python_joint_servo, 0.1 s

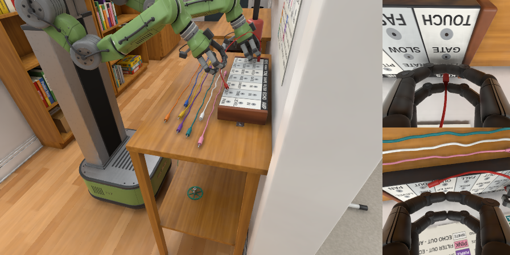R joints -17 -14 37 96 148 92 80, 575 -69 869, 66 12 -74, -2 99 14, 0, tips 18 -7 130, 18 7 130, -18 8 130, -18 -6 130. L joints -3 0 55 47 20 -82 -64, 682 179 825, 54 2 -84, 0 100 3, 0, tips 18 5 131, 18 -5 132, -18 -9 130, -18 9 130. Torso joints 657. Base. Camera 689 -800 1183, -25 75 -61, 96 28 -4
right.servo_j([-0.289, -0.247, 0.654, 1.673, 2.590, 1.613, 1.400])
right.gripper.move(0.000)
right.move_thumb(0.018, -0.007, 0.130)
right.move_index(0.018, 0.007, 0.130)
right.move_middle(-0.018, 0.008, 0.130)
right.move_ring(-0.018, -0.006, 0.130)
left.servo_j([-0.052, -0.002, 0.967, 0.817, 0.355, -1.429, -1.112])
left.gripper.move(0.000)
left.move_thumb(0.018, 0.005, 0.131)
left.move_index(0.018, -0.005, 0.132)
left.move_middle(-0.018, -0.009, 0.130)
left.move_ring(-0.018, 0.009, 0.130)
torso.move(0.657)
base.move(0.000, 0.000, 0.000)

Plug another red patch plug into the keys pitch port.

right.servo_j([-0.289, -0.246, 0.654, 1.672, 2.590, 1.612, 1.400])
right.gripper.move(0.018)
right.move_thumb(0.018, -0.018, 0.131)
right.move_index(0.018, 0.018, 0.131)
right.move_middle(-0.018, 0.015, 0.131)
right.move_ring(-0.018, -0.015, 0.131)
left.servo_j([-0.052, 0.002, 0.963, 0.812, 0.354, -1.427, -1.114])
left.gripper.move(0.003)
left.move_thumb(0.018, 0.014, 0.130)
left.move_index(0.018, -0.012, 0.130)
left.move_middle(-0.018, -0.013, 0.129)
left.move_ring(-0.018, 0.013, 0.129)
